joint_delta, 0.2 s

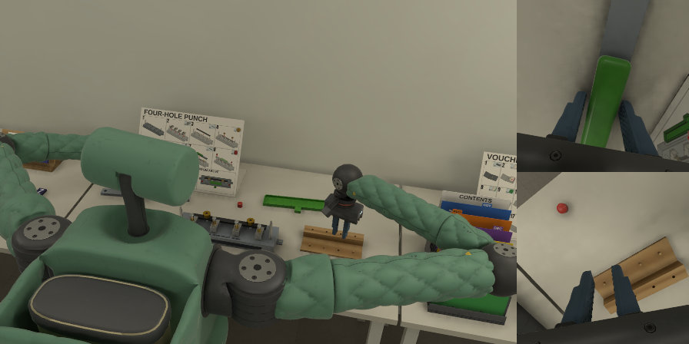R joints 93 75 -100 125 -94 83 -110, 600 -399 173, -1 0 -100, 34 94 0, 22. L joints 88 51 -110 90 89 -68 -44, 827 372 13, 0 0 -100, 99 12 0, 40. Torso joints 673. Base. Camera -670 -395 1296, 79 16 -59, 21 -98 2

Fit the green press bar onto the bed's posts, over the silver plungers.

L500499500499501499500460
